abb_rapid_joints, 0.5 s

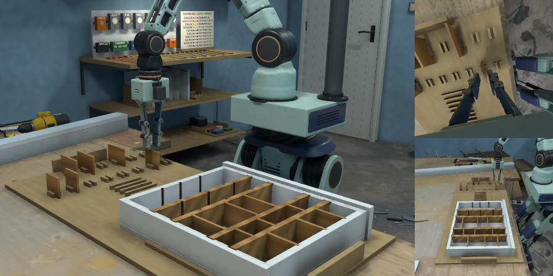R joints 74 30 40 131 -38 31 -93, 311 -223 877, 0 0 -100, -100 1 0, 24. Torso joints 370. Base. Camera 1201 867 1268, -69 -67 -26, -70 72 1
MoveAbsJ [73.7,30.1,40.1,130.6,-38.5,31.3,-92.9], vmax, fine, tool0;
g_MoveTo 24.0;
Set_torso [369.6];
Set_base [0.0,0.0,0.0];

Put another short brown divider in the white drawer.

MoveAbsJ [69.7,33.4,35.5,130.7,-43.1,27.9,-88.1], vmax, fine, tool0;
Set_base [-0.1,0.0,0.0];
